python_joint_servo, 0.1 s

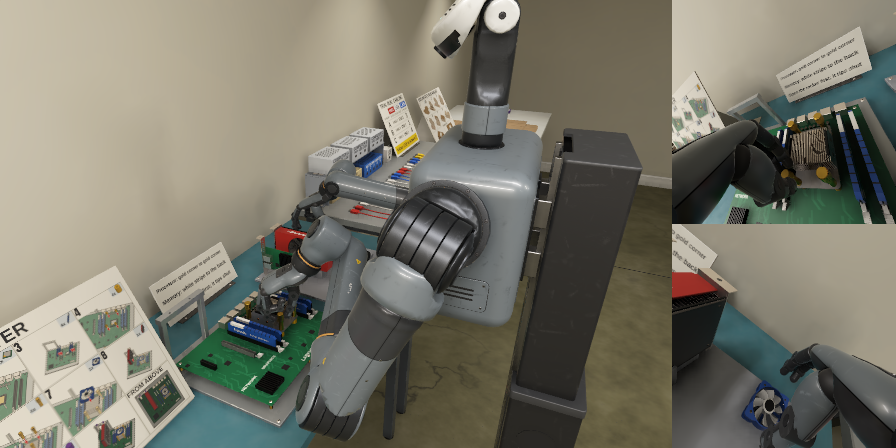R joints 7 43 -3 95 37 -62 11, 584 -441 54, 0 1 -100, 100 -5 0, 76, tips 17 0 123, 28 93 125, 6 93 125, -13 41 67. L joints 19 16 -62 115 -14 -111 89, 430 7 79, 0 0 -100, -89 -46 0, 13, tips 16 -32 124, 25 -62 125, 6 -61 125, -13 -40 66. Torso joints 711. Base. Camera -33 741 702, 37 -83 -43, -91 -41 0
right.servo_j([0.116, 0.743, -0.049, 1.651, 0.642, -1.073, 0.198])
right.gripper.move(0.076)
right.move_thumb(0.017, 0.000, 0.123)
right.move_index(0.028, 0.093, 0.125)
right.move_middle(0.006, 0.093, 0.125)
right.move_ring(-0.013, 0.041, 0.067)
left.servo_j([0.339, 0.277, -1.091, 2.003, -0.241, -1.932, 1.554])
left.gripper.move(0.013)
left.move_thumb(0.016, -0.032, 0.124)
left.move_index(0.025, -0.062, 0.125)
left.move_middle(0.006, -0.061, 0.125)
left.move_ring(-0.013, -0.040, 0.066)
torso.move(0.711)
base.move(0.000, 0.000, 0.000)

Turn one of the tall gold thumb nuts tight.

right.servo_j([0.118, 0.743, -0.050, 1.649, 0.642, -1.073, 0.198])
right.move_thumb(0.016, 0.000, 0.124)
left.servo_j([0.339, 0.282, -1.097, 2.001, -0.241, -1.922, 1.549])
left.gripper.move(0.004)
left.move_thumb(0.016, -0.035, 0.123)
left.move_index(0.024, -0.055, 0.125)
left.move_middle(0.006, -0.055, 0.125)
left.move_ring(-0.013, -0.041, 0.066)
